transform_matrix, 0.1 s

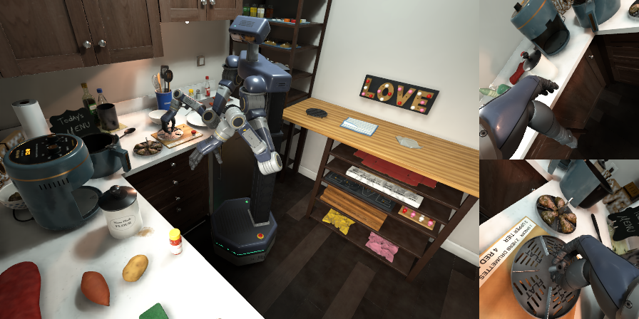R 484 -221 43, 0 0 -100, 84 55 0, 10, tips 15 33 124, 24 59 125, 6 57 125, -10 40 59, -21 40 53. L 332 414 210, 0 0 -100, -100 0 0, 96, tips 15 12 123, 21 -106 124, 4 -106 125, -13 -107 122, -28 -104 102. Base. Camera 439 1274 818, -23 -79 -56, -97 25 5
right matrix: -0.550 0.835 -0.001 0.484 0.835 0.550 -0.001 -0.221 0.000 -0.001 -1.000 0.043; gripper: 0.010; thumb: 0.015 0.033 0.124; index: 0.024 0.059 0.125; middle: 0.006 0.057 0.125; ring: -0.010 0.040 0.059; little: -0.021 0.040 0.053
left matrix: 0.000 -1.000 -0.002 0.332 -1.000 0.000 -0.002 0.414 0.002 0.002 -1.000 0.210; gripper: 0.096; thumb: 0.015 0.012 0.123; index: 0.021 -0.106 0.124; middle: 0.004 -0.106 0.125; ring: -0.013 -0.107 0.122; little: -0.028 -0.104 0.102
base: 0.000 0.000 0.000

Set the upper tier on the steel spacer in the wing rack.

right matrix: -0.549 0.836 -0.001 0.485 0.836 0.549 -0.001 -0.221 0.000 -0.001 -1.000 0.047; gripper: 0.000; thumb: 0.016 0.045 0.120; index: 0.023 0.053 0.123; middle: 0.006 0.052 0.123; ring: -0.010 0.041 0.058; little: -0.021 0.041 0.052
left matrix: 0.000 -1.000 -0.001 0.332 -1.000 0.000 0.000 0.414 0.000 0.001 -1.000 0.210
